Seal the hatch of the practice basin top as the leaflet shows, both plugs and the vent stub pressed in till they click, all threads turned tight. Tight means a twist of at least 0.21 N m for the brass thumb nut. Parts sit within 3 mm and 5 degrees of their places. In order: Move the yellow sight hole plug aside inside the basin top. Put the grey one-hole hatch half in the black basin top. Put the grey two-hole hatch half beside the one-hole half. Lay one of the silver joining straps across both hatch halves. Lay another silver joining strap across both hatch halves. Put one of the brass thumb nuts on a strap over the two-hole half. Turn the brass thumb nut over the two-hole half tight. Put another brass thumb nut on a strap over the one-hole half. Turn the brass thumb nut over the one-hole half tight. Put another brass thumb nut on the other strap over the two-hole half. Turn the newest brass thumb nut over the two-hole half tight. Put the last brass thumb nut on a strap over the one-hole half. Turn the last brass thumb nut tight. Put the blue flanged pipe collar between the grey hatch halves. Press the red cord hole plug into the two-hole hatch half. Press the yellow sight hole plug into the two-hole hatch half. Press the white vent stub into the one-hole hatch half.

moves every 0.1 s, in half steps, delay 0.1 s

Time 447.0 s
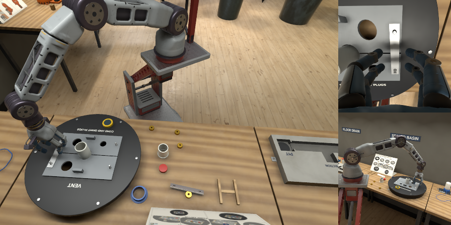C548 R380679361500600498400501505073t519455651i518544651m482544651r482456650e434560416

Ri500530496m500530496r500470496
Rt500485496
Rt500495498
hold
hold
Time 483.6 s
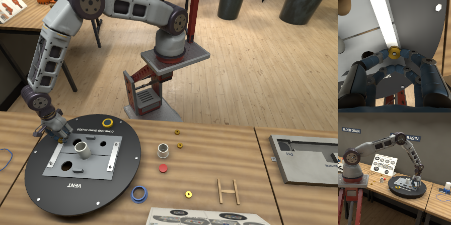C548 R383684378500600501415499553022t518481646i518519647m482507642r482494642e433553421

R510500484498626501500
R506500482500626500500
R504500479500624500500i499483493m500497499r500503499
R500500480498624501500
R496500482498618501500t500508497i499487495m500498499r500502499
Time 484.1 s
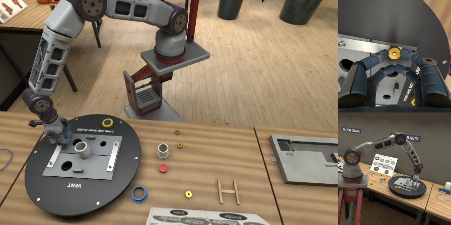C548 R385684373500600501509499600022t518482646i518520647m482507642r482494642e434554419

R496500488500578500500t500502499i500495499m500499500r500501500
R498500494500532500500t500499500i500500501m500501500r500500499
Ri500501500r500499500
Rt500499500m500501500
Rt500499500i500500499m500501500r500499500
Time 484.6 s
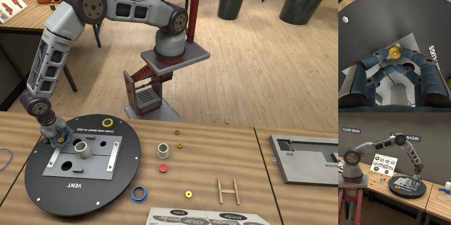C548 R384684371500600501552500586026t518480647i518522647m482509643r482493642e434555418

Rt500497500i500502499m500503500r500497500
Rt500495500i500504499m500509501r500490502
Rt500497500m500511503r500487503
Ri500501500m500511503r500488504
R500500503500492500500m500508503r500492503
R502498509500450500500r500495502
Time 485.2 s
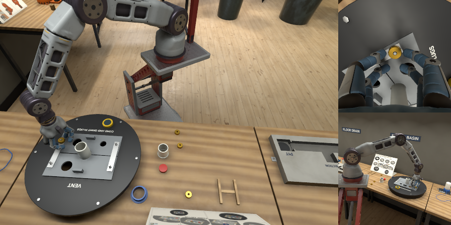C548 R384684371500600501550500587033t518476647i518525647m482521646r482479646e434555418

R504498515500406500500m500503501
R504498518502380499500
R500498520502376499500r500499500
R495498519502374499500r500499500
R491498517500374500500
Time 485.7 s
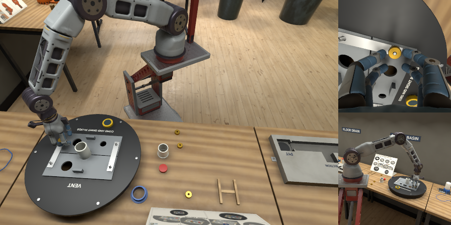C548 R384684376500600501457499590033t518476647i518524647m482524647r482477647e433553420

R487500513500374500500
R485500510500374500500
R482500506502374499500
R481500505502374499500
R480500500500374500500
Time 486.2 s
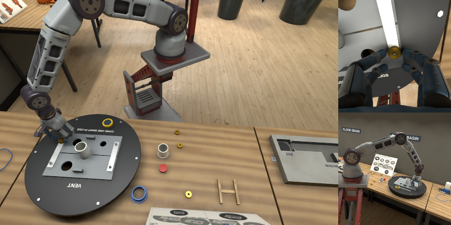C548 R380683378500600501400500502033t518476647i518524647m482524647r482476647e431554422

R484500495500374500500
R484500490502374499500
R487500487502376499500
R488500484500376500500
R492500483500374500500
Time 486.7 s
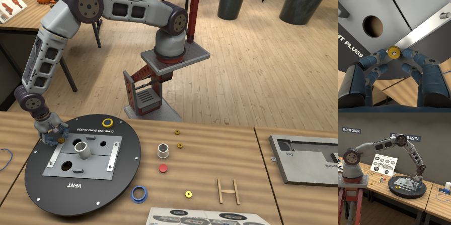C548 R377683376500600500453500412033t518476647i518524647m482524647r482476647e430557422

R495502481500374500500
R501502482500374500500
R505500481500374500500
R509500483502374499500
R512498486500374500500
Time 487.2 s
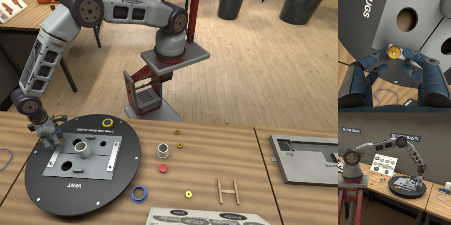C548 R377684371500600500559500419033t518476647i518524647m482524647r482476647e431559420

R514500489500374500500
R517500492500374500500
R519502495501376502500
R520502500500376500500
R518504504502382499500t500502500i500498500m500498500r500502500
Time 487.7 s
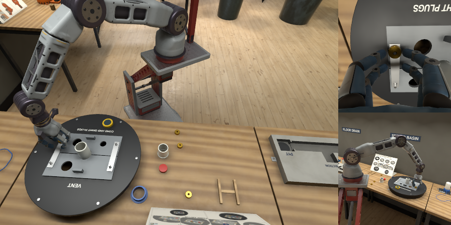C548 R381684369500600500599500516032t518476647i518524647m482524647r482476647e433558418

R511502504500422500500t500505500i500495500m500495500r500505500
Ri500495500
R500500500500496500500t500505500i500495500m500495500r500505500
Rt500502499i500497499m500498499r500502499
Rt500506497i500490496m500492497r500508497
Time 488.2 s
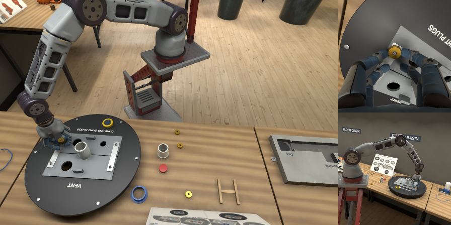C548 R383684370500600500587500548025t518480647i518521647m482518646r482482646e433557418

Rt500510496i500483494m500487495r500513495
Rt500511496i500482493m500487495r500513495
R500500500t500511496m500490496r500510496
Rm500495498r500505498
Ri500482494
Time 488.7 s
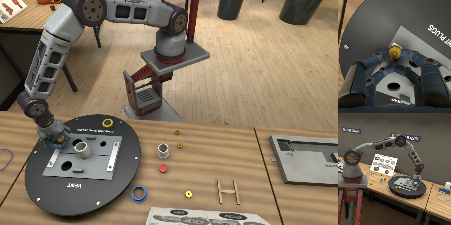C548 R383684370500600500588500548022t518481646i518520646m482506642r482493642e433557418

Rr500503499
hold
R498500501500508500500t500514495i500479492m500494497r500506497
R492500499500548500500t500519492i500472487m500487493r500513493
R485500497500594500500i500472487m500486493r500514493
R480500498500620500500t501520492i500471487
R481500502500624500500t501519492i500472487m500487494r500513494
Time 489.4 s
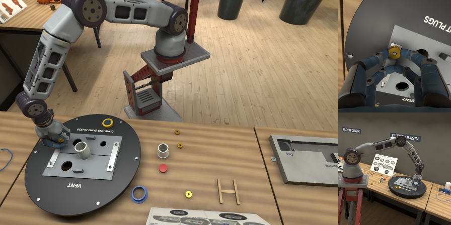C548 R381684369500600500600500507021t518482646i518519646m482505641r482494641e432559418

R482500506498624501500
R485500510498626501500t500517493i500474489m500489495r500511495
R487500513500626500500t500516494i500475490m500490496r500510496
R490500516500626500500i500476490m500491496r500509496
R494500518500626500500t500515494i500477490m500492496r500508496
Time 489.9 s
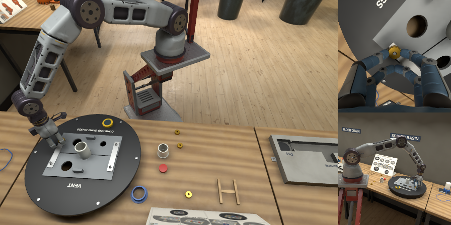C548 R377684372500600500551500414021t518482646i518519646m482505642r482494642e430560420

R496500518498626501500t500514495i500479492m500493497r500507497
R502500519500626500500i500480492m500494497r500506497
R506500518500626500500t501513496i500481493m500495498r500505498
R510500515500626500500i500482493m500496498
R513500513498624501500t501512495r500504498
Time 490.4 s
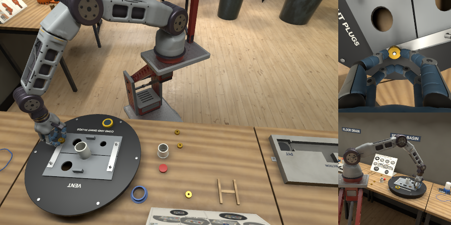C548 R377684376500600501446500416022t518481647i518519646m482506642r482494642e430557422

R516500510498624501500t500511496i500484494m500497499r500503499
R518500506498626501500i500485495m500498499r500502499
R520500502500626500500m500499499
R519500498500626500500r500502499
R518500494498626501500
